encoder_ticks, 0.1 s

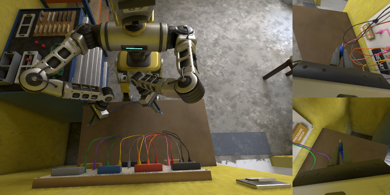R joints 103 31 -136 130 -132 93 -18, 391 -241 143, 50 -50 -70, -78 -62 -11, 12. L joints 106 1 -125 130 -107 101 18, 326 123 180, 54 51 -67, 83 -47 31, 12. Torso joints 450. Base. Camera 552 64 952, -36 -1 -93, -2 100 0
3216,2396,500,3523,546,3103,1846,12,3254,2056,625,3530,831,3193,2250,12,450,0,0,2048

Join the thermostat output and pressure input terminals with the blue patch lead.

3221,2486,527,3531,457,3070,1716,0,3300,2018,673,3501,807,3177,2188,0,449,0,0,2048
